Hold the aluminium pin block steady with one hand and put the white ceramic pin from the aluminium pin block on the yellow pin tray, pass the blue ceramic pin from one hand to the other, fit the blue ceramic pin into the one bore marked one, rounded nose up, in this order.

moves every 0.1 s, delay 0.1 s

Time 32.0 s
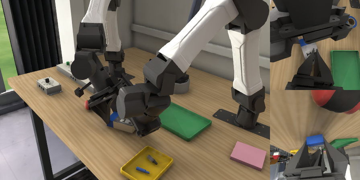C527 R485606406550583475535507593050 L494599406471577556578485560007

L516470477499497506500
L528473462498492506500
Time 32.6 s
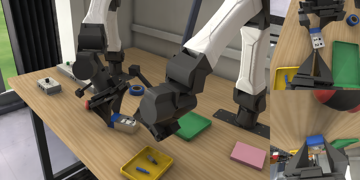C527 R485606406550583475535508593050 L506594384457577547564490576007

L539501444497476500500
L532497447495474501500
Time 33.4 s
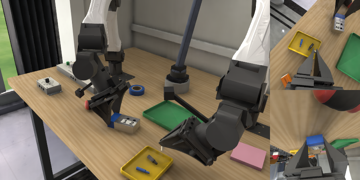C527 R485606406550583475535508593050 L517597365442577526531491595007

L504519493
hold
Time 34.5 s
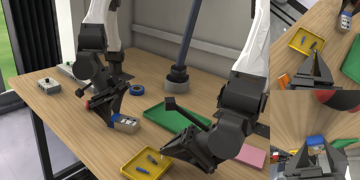C527 R485606406550583475535508593050 L517602364442577525529491595007

L500509504503501503500
hold
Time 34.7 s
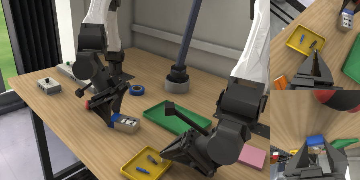C527 R485606406550583475535508593050 L517603364441576526529490595007

hold
hold
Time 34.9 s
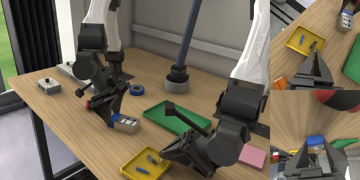C527 R485606406550583475535508593050 L517603364441576526529490595007

hold
L502505503502501501519
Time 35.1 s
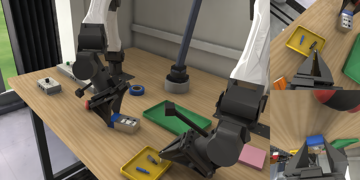C527 R485606406550583475535508593050 L517603364440576526529490595007

hold
hold
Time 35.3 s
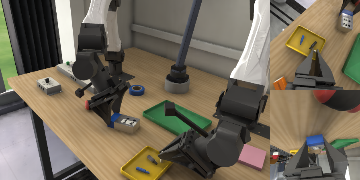C527 R485606406550583475535508593050 L517604364440576526529490595026

hold
L502504503
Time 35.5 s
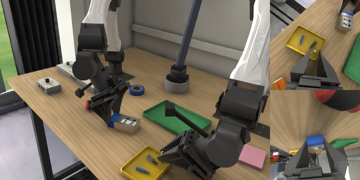C527 R485606406550583475535508593050 L517604364441576527530490595026

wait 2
L502494504503500500500
L502483505
L501472503502500501500
L498461499500501502500
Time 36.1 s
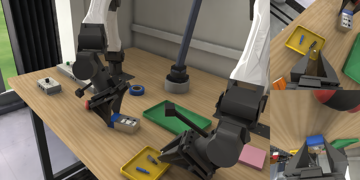C527 R485606406550583475535508593050 L517604365442576529530487595026

L495456495496502504500
L494459494492505506500
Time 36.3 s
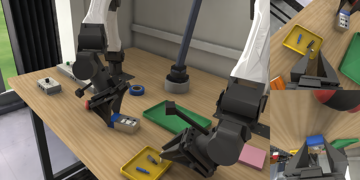C527 R485606406550583475535508593050 L517600365442576529530487595026

L496471497486515508500
L499482501479527511500
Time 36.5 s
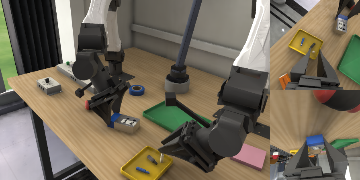C527 R485606406550583475535508593050 L516595363440576526531492595026

L500488502469540515500
L500492501460550518500
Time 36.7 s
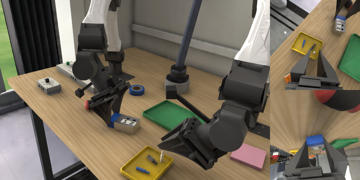C527 R485606406550583475535508593050 L516592364440576526540500592026

L501498501455558520500
L503500502452562521500
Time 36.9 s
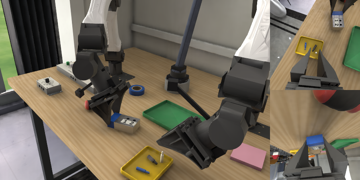C527 R485606406550583475535508593050 L515591363439576525556519580026

L503501503450564521500
L503501503449565522500
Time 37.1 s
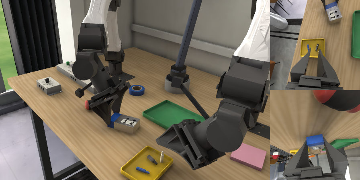C527 R485606406550583475535508593050 L515591363439576525572539558026

L502502505449566521500
L502504505449567521500
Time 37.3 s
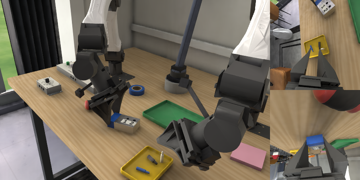C527 R485606406550583475535508593050 L516590363439575524579556527026

L502505504448567521500
L503505502448567520500
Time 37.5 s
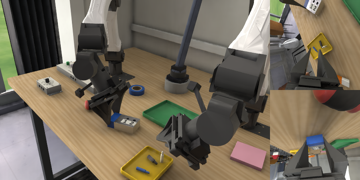C527 R485606406550583475535508593050 L516590364438575525575565491026

L503505500448566520500
L502502498447566521500
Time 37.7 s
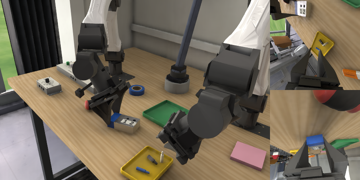C527 R485606406550583475535508593050 L516592365439575527557565450026

L501499496446566522500
L501495494445565523500
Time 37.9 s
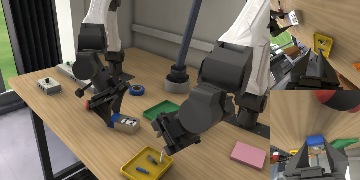C527 R485606406550583475535508593050 L516593365440575528541559431026

L500493494447562523500
L502496495452556519500
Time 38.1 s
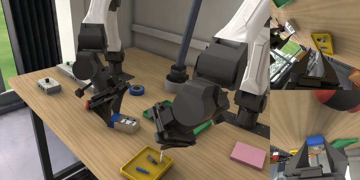C527 R485606406550583475535508593050 L516592365439574528513544411026

L503506495463544508500
L500515492474532496500
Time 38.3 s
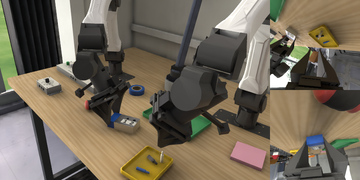C527 R485606406550583475535508593050 L516591364439574528482521404026

L491516486481523487500
L482516482486517482500
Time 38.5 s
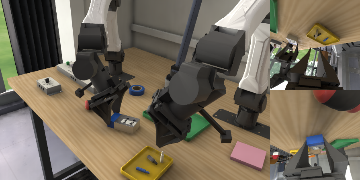C527 R485606406550583475535508593050 L515592364442577527473513405026

L472522479489514481500
L470528482490512483500
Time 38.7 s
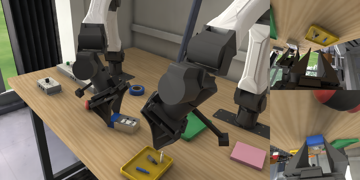C527 R485606406550583475535508593050 L512594362450582527466510406026

L475532487492510487500
L481531491493507492500
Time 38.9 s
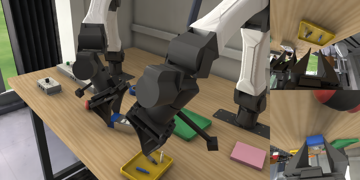C527 R485606406550583475535508593050 L506597359456586525462507408026

L486524491
L487515489494503500500
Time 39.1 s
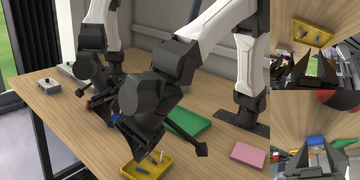C527 R485606406550583475535508593050 L504602359461588526459509409026

L486507488494502502500
L487503490
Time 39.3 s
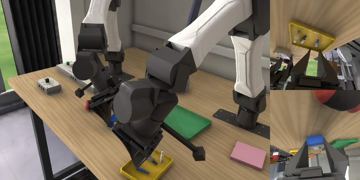C527 R485606406550583475535508593050 L504604358462589525459508409026

hold
hold
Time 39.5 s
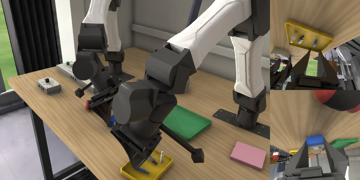C527 R485606406550583475535508593050 L503604358461589524459506409026

hold
hold
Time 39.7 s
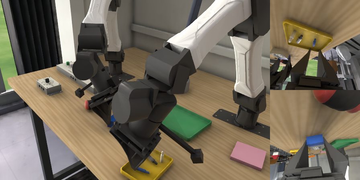C527 R485606406550583475535508593050 L502604357461589523459506409026

L496509499498500498500
L500515502499498495500
L502522505500497493500
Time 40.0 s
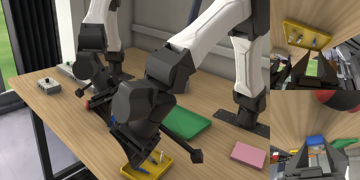C527 R485606406550583475535508593050 L502604357461589523459505409026

L505526508502497492500
L506525508502497493500
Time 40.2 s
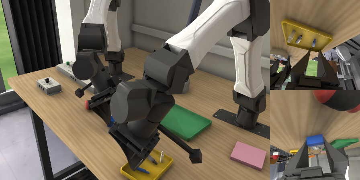C527 R485606406550583475535508593050 L502606358462590522460506409026

hold
hold
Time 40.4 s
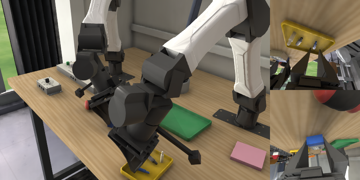C527 R485606406550583475535508593050 L503608359464590523461508408026

hold
L502512503
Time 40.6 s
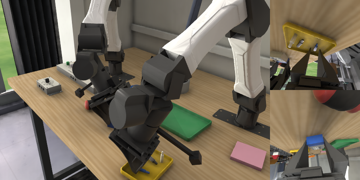C527 R485606406550583475535508593050 L503608359464591523461508408026

hold
L502512503500499497474
hold
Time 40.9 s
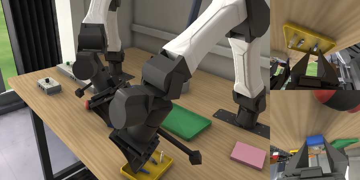C527 R485606406550583475535508593050 L503608359464591523461508408021

L503512503
hold
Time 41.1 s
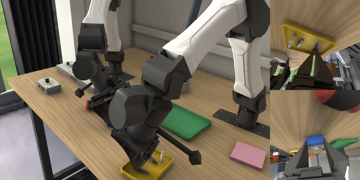C527 R485606406550583475535508593050 L503608359464591523462508408007

hold
hold
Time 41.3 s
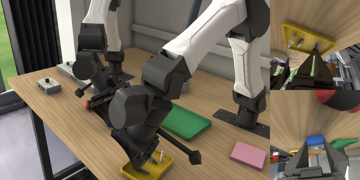C527 R485606406550583475535508593050 L503608359464591523462508408007

hold
hold
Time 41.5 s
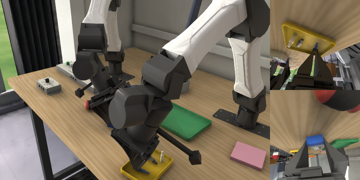C527 R485606406550583475535508593050 L503608359464591523462508408007

R494511506503500504514 L504498505501500496500
L505484505
